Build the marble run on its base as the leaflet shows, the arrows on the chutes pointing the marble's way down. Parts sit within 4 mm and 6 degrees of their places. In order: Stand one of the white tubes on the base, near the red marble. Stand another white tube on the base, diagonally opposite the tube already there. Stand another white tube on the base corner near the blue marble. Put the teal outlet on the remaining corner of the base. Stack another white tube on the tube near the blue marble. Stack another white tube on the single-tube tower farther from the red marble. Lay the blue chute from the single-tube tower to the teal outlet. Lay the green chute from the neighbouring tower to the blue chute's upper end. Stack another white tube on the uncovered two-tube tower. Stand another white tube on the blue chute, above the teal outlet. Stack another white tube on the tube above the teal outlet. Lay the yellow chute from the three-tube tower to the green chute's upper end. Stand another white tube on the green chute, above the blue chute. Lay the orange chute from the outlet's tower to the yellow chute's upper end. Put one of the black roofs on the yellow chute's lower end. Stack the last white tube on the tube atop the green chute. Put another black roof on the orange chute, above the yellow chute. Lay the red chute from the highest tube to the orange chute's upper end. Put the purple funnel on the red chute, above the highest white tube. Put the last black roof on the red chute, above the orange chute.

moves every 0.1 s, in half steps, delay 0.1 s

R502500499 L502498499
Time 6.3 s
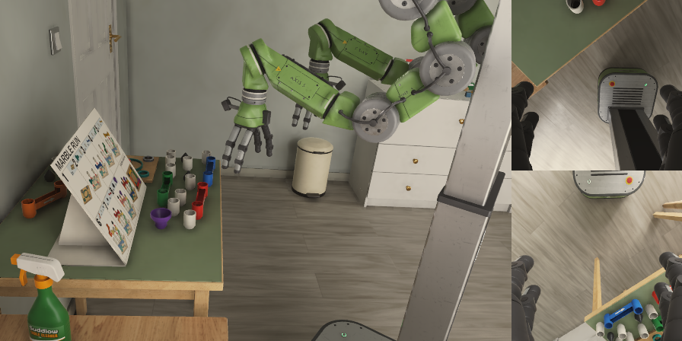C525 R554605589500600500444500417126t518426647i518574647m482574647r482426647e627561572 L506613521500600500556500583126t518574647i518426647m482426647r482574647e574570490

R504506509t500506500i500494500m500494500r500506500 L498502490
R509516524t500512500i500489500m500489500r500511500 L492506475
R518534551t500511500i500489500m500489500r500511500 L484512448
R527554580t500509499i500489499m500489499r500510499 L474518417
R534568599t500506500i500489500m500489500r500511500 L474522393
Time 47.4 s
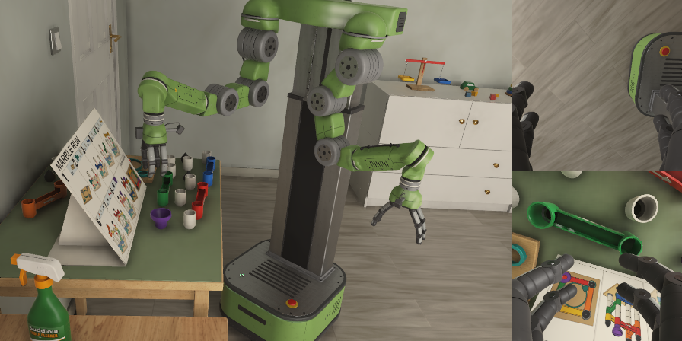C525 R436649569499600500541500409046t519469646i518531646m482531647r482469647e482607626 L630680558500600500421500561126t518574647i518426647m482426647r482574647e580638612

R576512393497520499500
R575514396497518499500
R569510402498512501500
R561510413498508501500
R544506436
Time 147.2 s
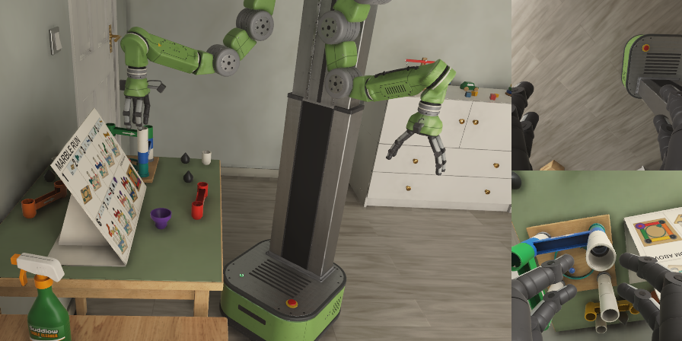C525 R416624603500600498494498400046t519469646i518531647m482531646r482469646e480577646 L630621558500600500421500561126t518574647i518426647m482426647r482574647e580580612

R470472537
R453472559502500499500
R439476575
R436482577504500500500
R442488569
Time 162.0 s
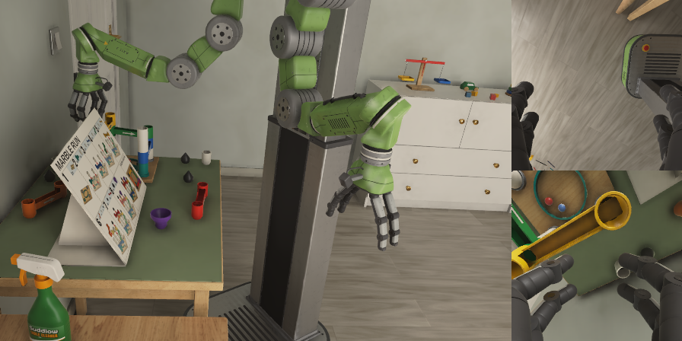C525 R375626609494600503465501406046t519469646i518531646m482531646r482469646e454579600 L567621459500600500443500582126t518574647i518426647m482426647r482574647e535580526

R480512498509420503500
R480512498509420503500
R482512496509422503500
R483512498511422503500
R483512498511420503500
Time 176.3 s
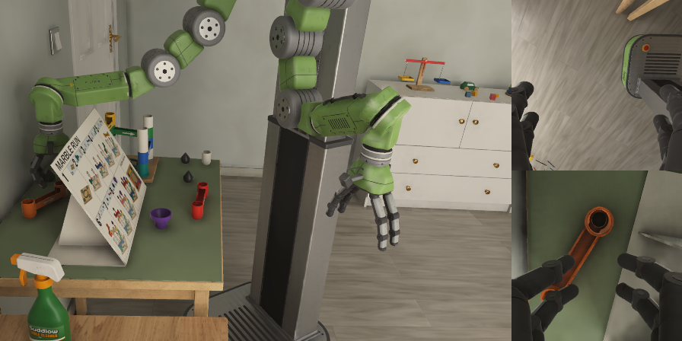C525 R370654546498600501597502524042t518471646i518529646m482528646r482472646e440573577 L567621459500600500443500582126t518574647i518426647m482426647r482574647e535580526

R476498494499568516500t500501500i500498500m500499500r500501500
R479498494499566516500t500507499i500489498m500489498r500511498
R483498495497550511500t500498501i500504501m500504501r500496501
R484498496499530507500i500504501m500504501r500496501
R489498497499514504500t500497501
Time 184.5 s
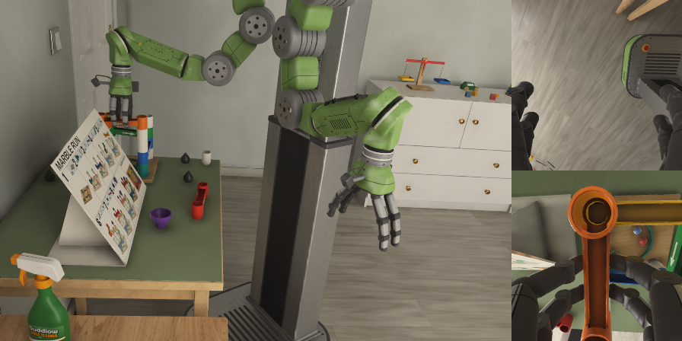C525 R404625600499600492492507599018t518484645i518518645m482517645r482483645e480574598 L568622459500600500443500582126t518574647i518426647m482426647r482574647e535580526

hold
hold
R503514503t500515494i500476490m500477490r500523490
R504504501t500501500i500500501m500499500r500501500
R501502501t500499500i500501500m500501500r500500501
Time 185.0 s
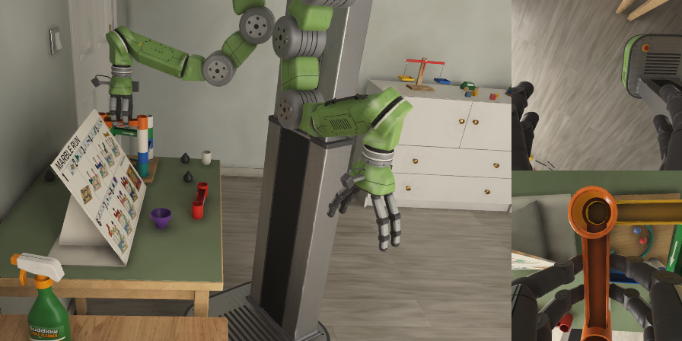C525 R405625600500600493492507599019t518483645i518518646m482518645r482483645e480574598 L568622459500600500443500582126t518574647i518426647m482426647r482574647e535580526

Rt500499500i500501500m500501500r500499500
Rt500499500i500501500m500501500r500499500
R504500501t500498500i500502500m500502500r500499500
Rt500494500i500506500m500506500r500494500
Rt500492501i500506500m500506501r500492501
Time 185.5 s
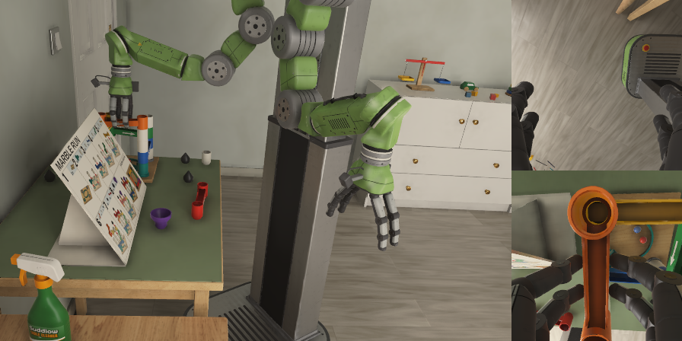C525 R405625600500600492492508599026t518480645i518521646m482521646r482480646e480574598 L567621459500600500443500582126t518574647i518426647m482426647r482574647e535580526

Rt500495501r500494501
hold
R500498500t500497500i500504500m500504500r500497500
R500482500t500496500i500504500m500505500r500496500
R501462501i500504500
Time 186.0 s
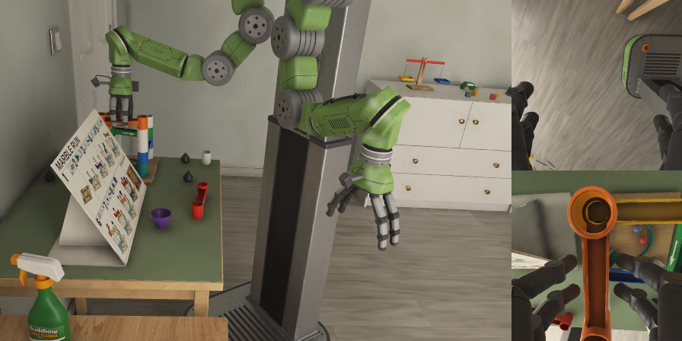C525 R405625600500600492492508599040t518472646i518528646m482528647r482472647e480574598 L567621459500600500443500582126t518574647i518426647m482426647r482574647e535580526

R500450503
R495450509
R488468530500508497500r500499500
R486490558500522497500
R505514582503544497500
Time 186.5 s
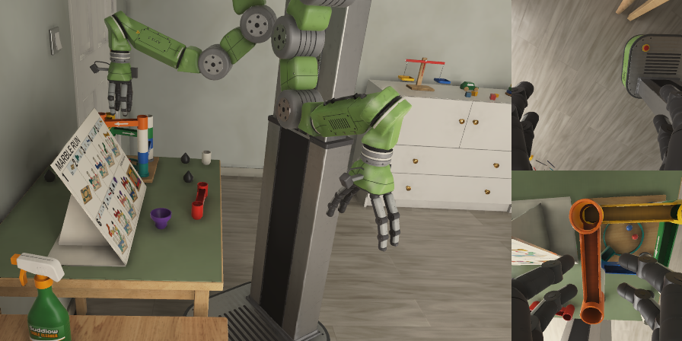C525 R403614604501600492496508600045t518470646i518531646m482531647r482469647e477569598 L567621459500600500443500582126t518574647i518426647m482426647r482574647e535580526

R532524591504564496500
R563526576504576496500
R583522552504580496500
R596524530504582496500
R594526517504582496500
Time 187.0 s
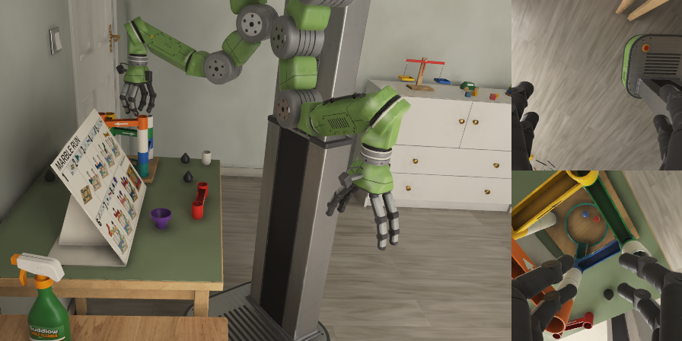C525 R416620622500600494553505584045t518470646i518531646m482531647r482469647e483572597 L567621460500600500443500582126t518574647i518426647m482426647r482574647e535580526

R589532510504582496500e571502460 Le500502500
R584538510504582496500
R577548515504582496500
R570556522504582496500
R562570534504582496500
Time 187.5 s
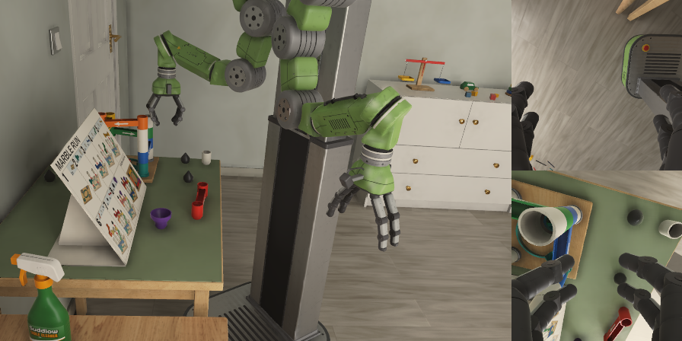C525 R435628625499600497594502534045t518470646i518531646m482531647r482469647e500574587 L567621459500600500443500582126t518574647i518426647m482426647r482574647e535580526

R552582544504578498500
R541586550504564498500
R532582550503544500500
R524564539503524500500
R515542525503510500500
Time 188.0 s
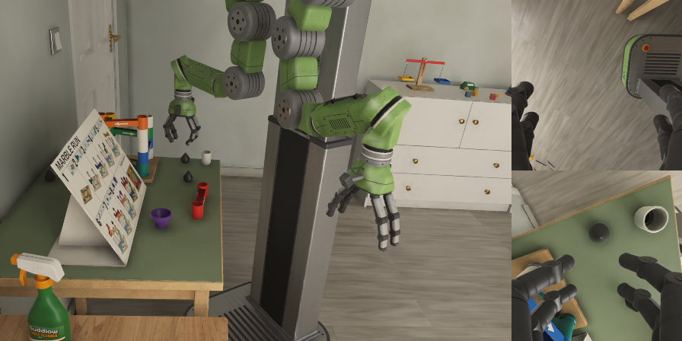C525 R449650637500600499596500472045t518470646i518531646m482531647r482469647e499579580 L567621459500600500443500582126t518574647i518426647m482426647r482574647e535580526

R507518513
hold
R500500500
hold
hold
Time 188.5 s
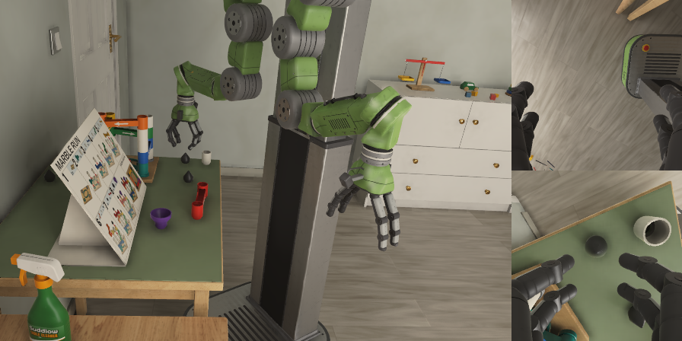C525 R450654639500600500596500470045t518470646i518531646m482531647r482469647e497580580 L567621459500600500443500582126t518574647i518426647m482426647r482574647e535580526

hold
hold
R499502501
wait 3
R500526497
R498554496
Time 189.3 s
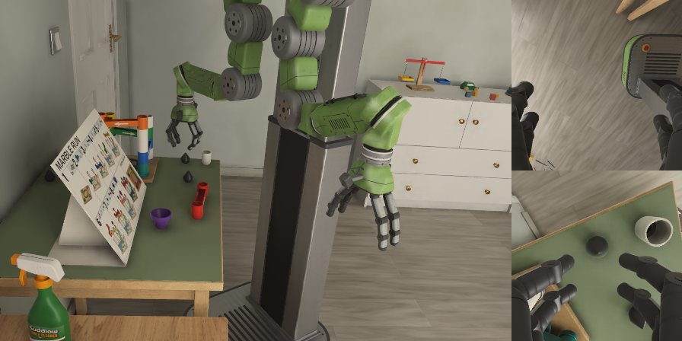C525 R450654639500600500596500471045t518470646i518531646m482531647r482469647e497580580 L567621459500600500443500582126t518574647i518426647m482426647r482574647e535580526

R498568496
R499564499500502500500
R499548499
R500526500
R501512499
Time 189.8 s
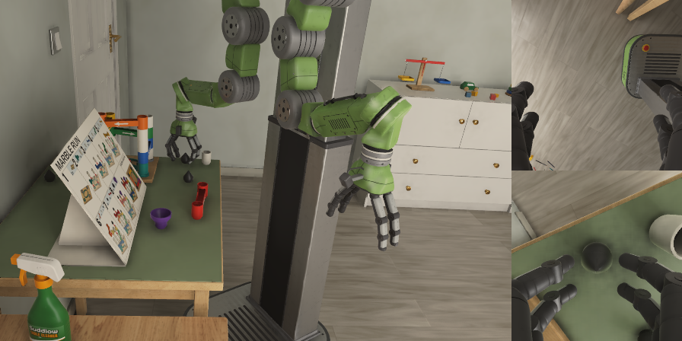C525 R450668638500600500595500470045t518470646i518531646m482531647r482469647e496582582 L567621459500600500443500582126t518574647i518426647m482426647r482574647e535580526

R503506500
R500504500
hold
hold
hold
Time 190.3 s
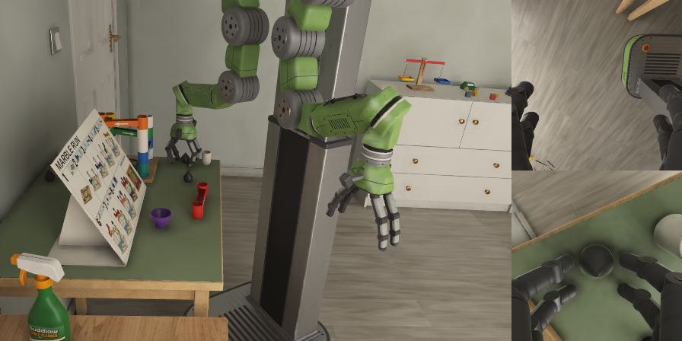C525 R450670638500600500595500470045t518470646i518531646m482531647r482469647e496583582 L567621459500600500443500582126t518574647i518426647m482426647r482574647e535580526

Rt500505500i500495500m500495500r500506500
Rt500510500i500489500m500489500r500511500
Rt500511500i500489500m500488500r500512500
Rt500511500i500489500m500488500r500512500
Rt500505498i500492497m500493497r500507497
Rt500517492i500473488m500478489r500522489
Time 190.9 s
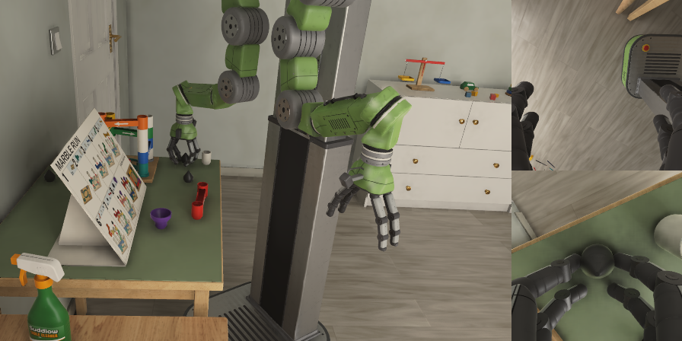C525 R449670638500600500595500470030t518478647i518524648m482518647r482483647e496583582 L567621459500600500443500582126t518574647i518426647m482426647r482574647e535580526

Rt500528485i500458476m500466478r500534478
Rt500531483i500456474m500468479r500532479
R501490501t500533483i500454473m500473483r500527483
R500472500m500474484r500526484
R494442497
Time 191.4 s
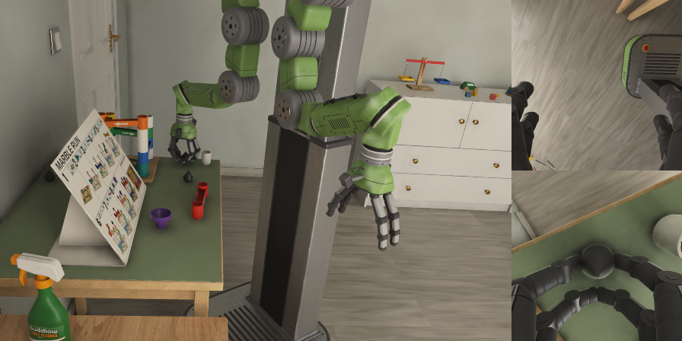C525 R450669638500600500595500470027t518480645i518522646m482505640r482495640e496583582 L567621459500600500443500582126t518574647i518426647m482426647r482574647e535580526

R486412492
R474390487
R466380481
R457380479
R451388479
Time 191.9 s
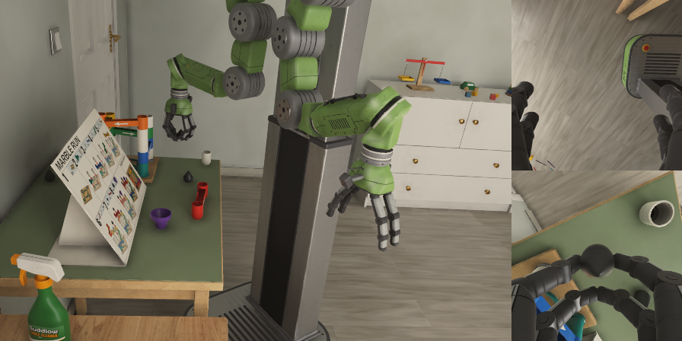C525 R444644635500600501595501470027t518480645i518522646m482505640r482495640e499579581 L567621459500600500443500582126t518574647i518426647m482426647r482574647e535580526

R446404482
R437420485
R432436488
R429452488
R422466487
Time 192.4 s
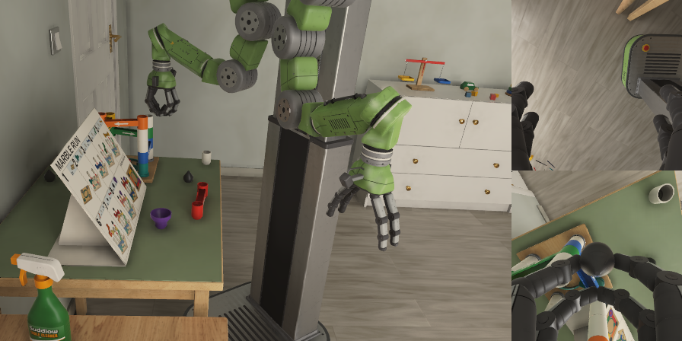C525 R429622631500600501595500470026t518480645i518522646m482505640r482495640e494576591 L567621459500600500443500582126t518574647i518426647m482426647r482574647e535580526

R408476484
R391484482
R376490479
R374494479
R381498481
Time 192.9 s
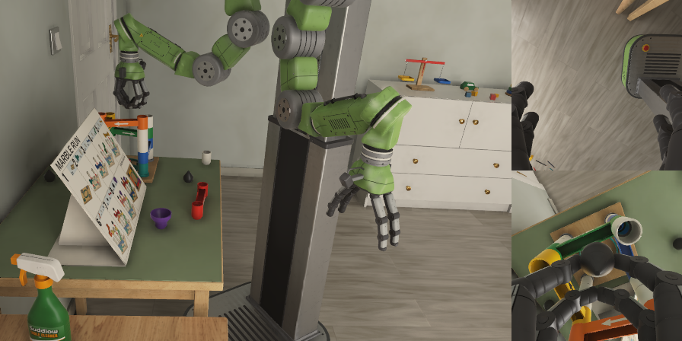C525 R402618626501600500595499470026t518480645i518522646m482505640r482495640e474575601 L567621459500600500443500582126t518574647i518426647m482426647r482574647e535580526

R405498484
R436498489
R464498494
hold
hold
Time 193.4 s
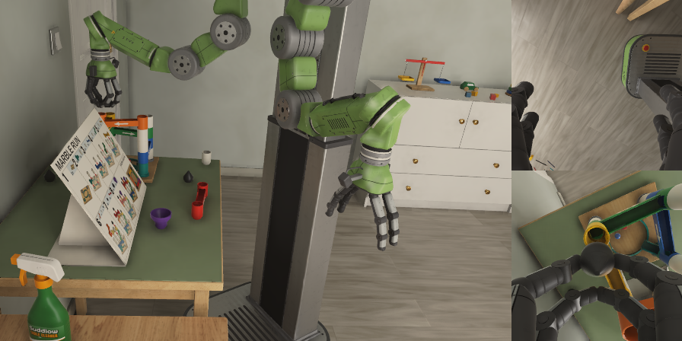C525 R383618623501600500595499470026t518480645i518522646m482505640r482495640e456573604 L567621459500600500443500582126t518574647i518426647m482426647r482574647e535580526

hold
hold
hold
hold
R503498500
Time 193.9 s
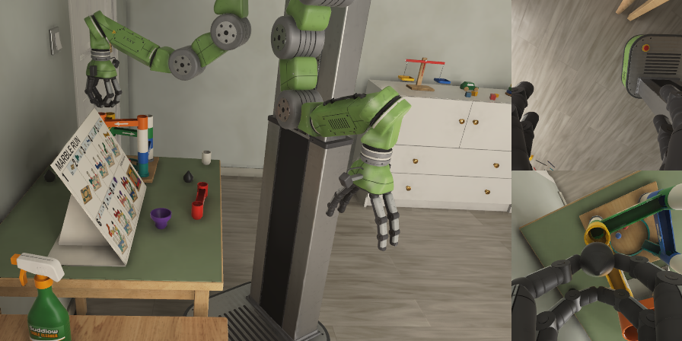C525 R383618623500600500595500470026t518480645i518522646m482505640r482495640e456573604 L567621459500600500443500582126t518574647i518426647m482426647r482574647e535580526

hold
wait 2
R504504504
R505508510
R506512511
R503514511
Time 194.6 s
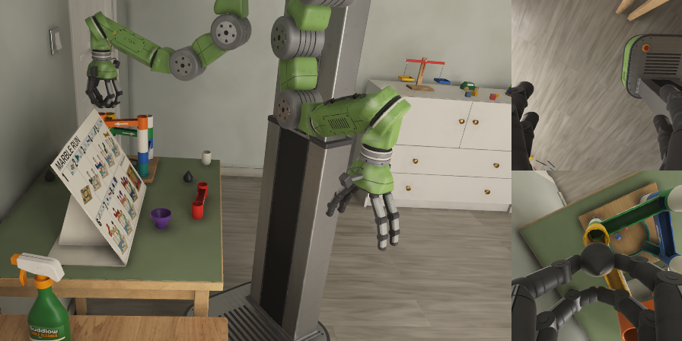C525 R384619624500600500595500470026t518480645i518522646m482505640r482495640e456574605 L567621459500600500443500582126t518574647i518426647m482426647r482574647e535580526

R505518510
R504516507
R504514504
R503512503
R501512501
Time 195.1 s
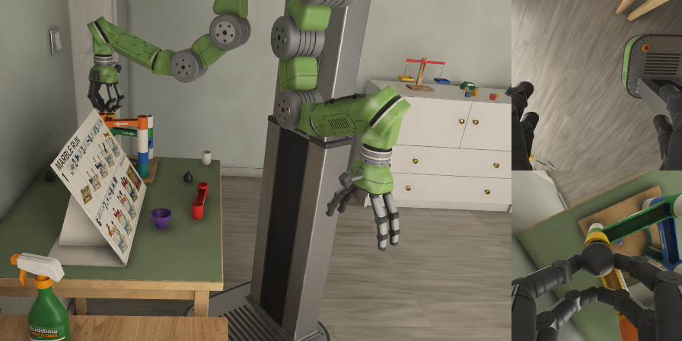C525 R384623626500600500595500470026t518480645i518522646m482505640r482495640e457575605 L567621460500600500443500582126t518574647i518426647m482426647r482574647e535580526

R503514500
R503516500
R501516501
R501516501
R503518500
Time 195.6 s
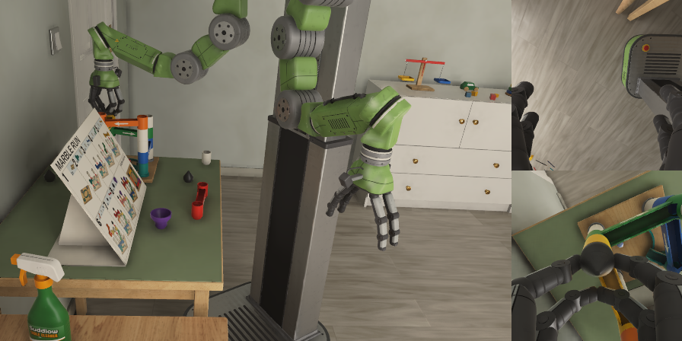C525 R384627626500600500595500470026t518480645i518522646m482505640r482495640e457576605 L567621459500600500443500582126t518574647i518426647m482426647r482574647e535580526

R504518501
R504518501
hold
hold
R504510501t500517494i500474491m500486493r500514493
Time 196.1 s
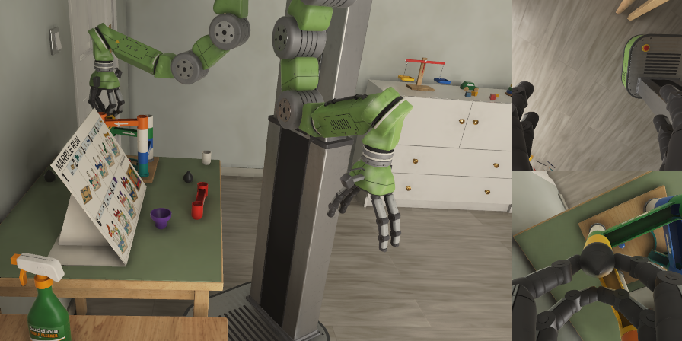C525 R384627626499600501595501470026t518480645i518522645m482505640r482495640e457576605 L567622459500600500443500582126t518574647i518426647m482426647r482574647e535580526

R504502501t500499500i500499500m500499500r500501500
Ri500501500m500501500r500499500
R501502501t500499500i500501500
Rt500499500i500501500m500501500r500499500
Rt500498500i500501500m500502500r500498500
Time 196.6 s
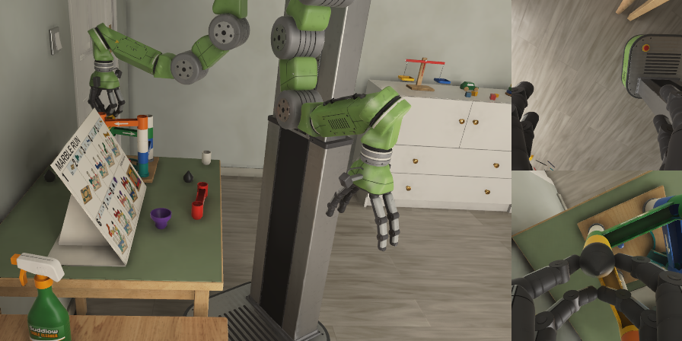C525 R384627626500600500595500470031t518478646i518524646m482507641r482493641e457576605 L567621459500600500443500582126t518574647i518426647m482426647r482574647e535580526

Rt500491500i500508500m500516503r500484503
R503498500t500490500i500509500m500519504r500481504
Rt500493501i500506501m500518504r500482504
Rt500499501i500501501m500511503r500489503
R501496501i500499500r500494501
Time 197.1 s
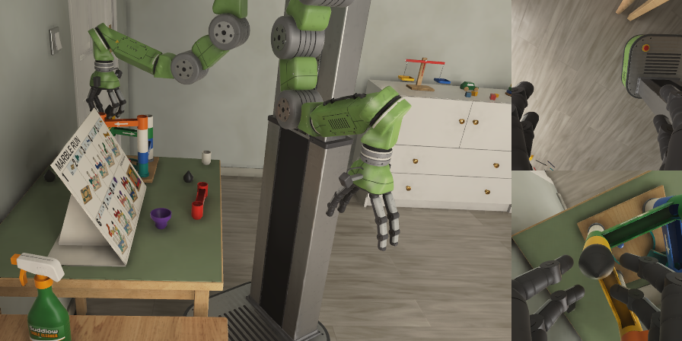C525 R385627626500600500595500470048t518468646i518532646m482524645r482476645e457576605 L567621459500600500443500582126t518574647i518426647m482426647r482574647e535580526

R501480501m500503501
R504462501m500502500r500498500
R518444504
R537438510
R561442520
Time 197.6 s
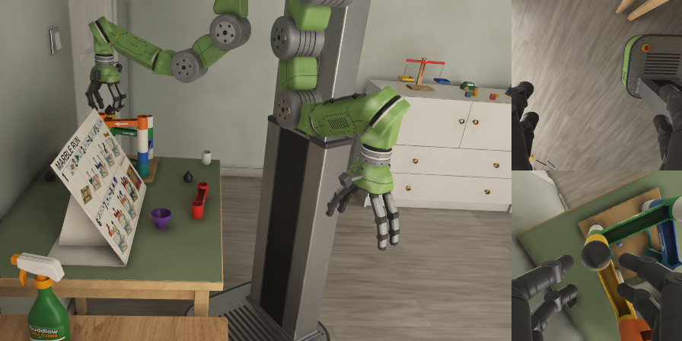C525 R386621627500600500595500470046t518469647i518531646m482530647r482470646e458575605 L567621460500600500443500582126t518574647i518426647m482426647r482574647e535580526

R577456526
R570472522
R549484516
R523494508
hold
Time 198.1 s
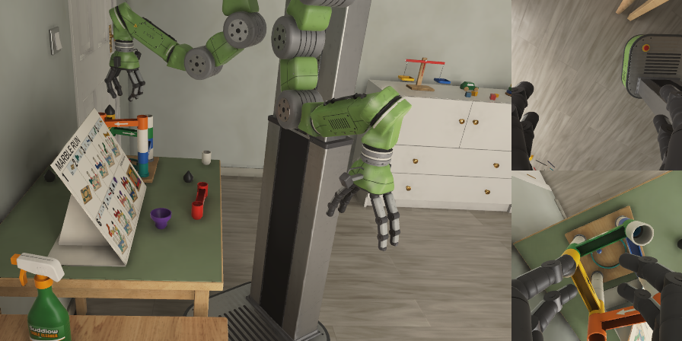C525 R400611631499600500595501470046t518469647i518531646m482531647r482470646e468572604 L567621459500600500443500582126t518574647i518426647m482426647r482574647e535580526

R500500500
hold
B499500500
B494504500
B483510499
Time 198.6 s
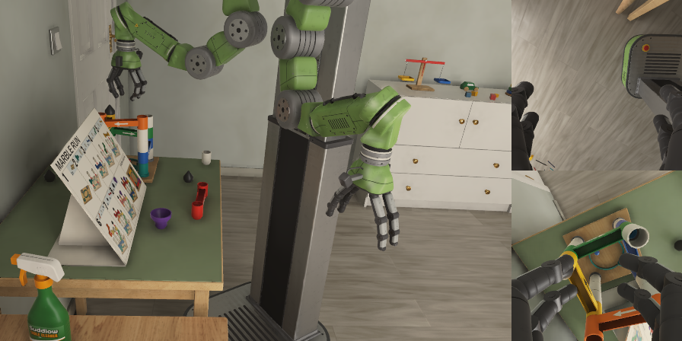C525 R401610632500600500595500470046t518469647i518531646m482531647r482470646e469571604 L567621460500600500443500582126t518574647i518426647m482426647r482574647e535580526

B469518498
B458524497
B450529497
B445532497
B444532497
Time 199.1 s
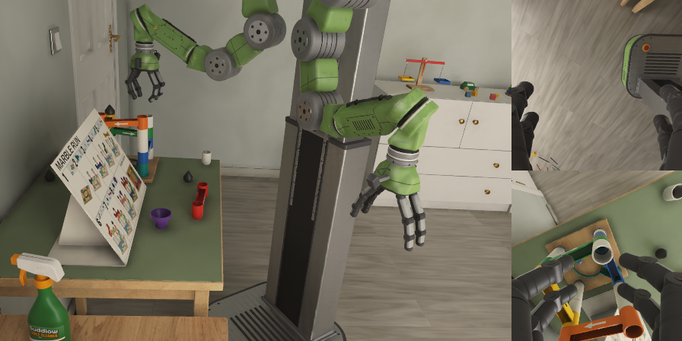C525 R420611635500600500595500469046t518469647i518531646m482531647r482470646e488571605 L584621461500600500443500582126t518574647i518426647m482426647r482574647e553580527

B447531497
B454527497
B464521498
B475514499
B488507499
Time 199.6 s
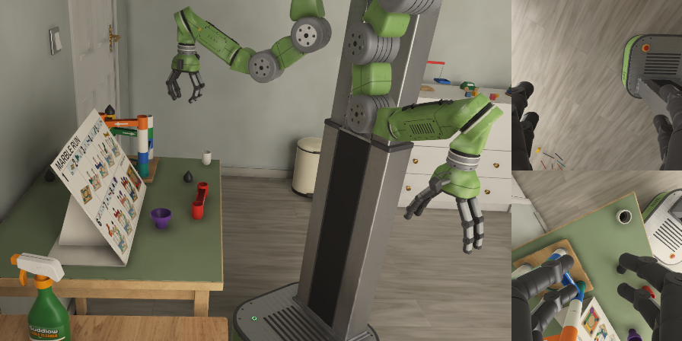C525 R452610638500600500595500468046t518469647i518531646m482531647r482470646e517571608 L614621463499600500444500583126t518574647i518426647m482426647r482574647e582580530

hold
hold
hold
hold
hold
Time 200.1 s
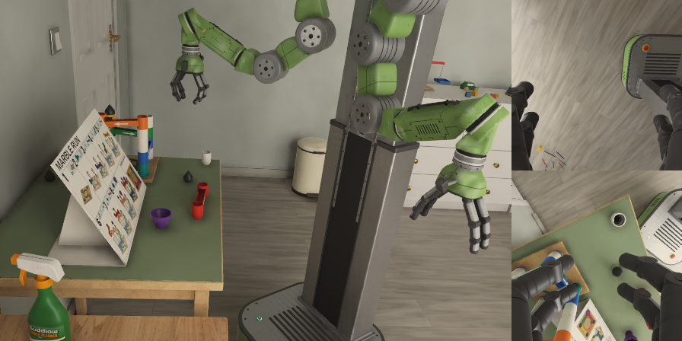C525 R453611638500600500595500468046t518469647i518531646m482531647r482470646e521571609 L615621463500600500444500583126t518574647i518426647m482426647r482574647e586580530

hold
hold
hold
hold
R503518500
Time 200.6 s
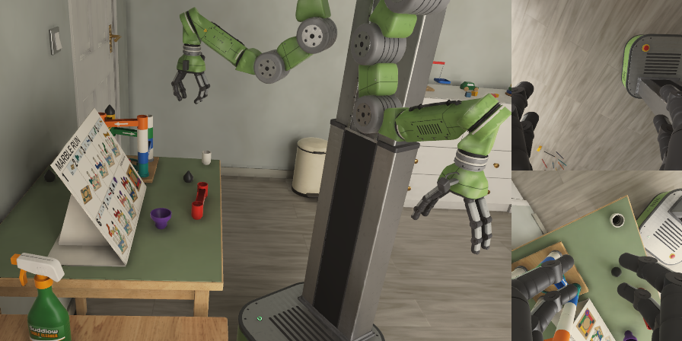C525 R454610638500600500595500468046t518469647i518531646m482531647r482470646e521571609 L617621463500600500444500583126t518574647i518426647m482426647r482574647e586580530

R513538501
R527572503500502500500
R537598504500504500500
R544618502500506500500
R543622501501506501500
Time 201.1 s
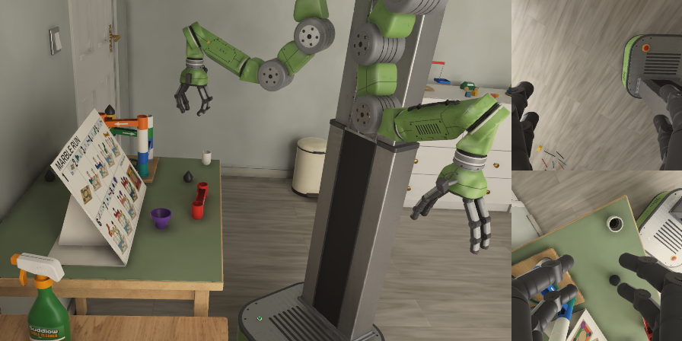C525 R458624639501600500594499467046t518469647i518531646m482531647r482470646e526578607 L616621463500600500444500583126t518574647i518426647m482426647r482574647e586580530

R540616501501506501500
R536602503
R527576503
R517548502
R507520501
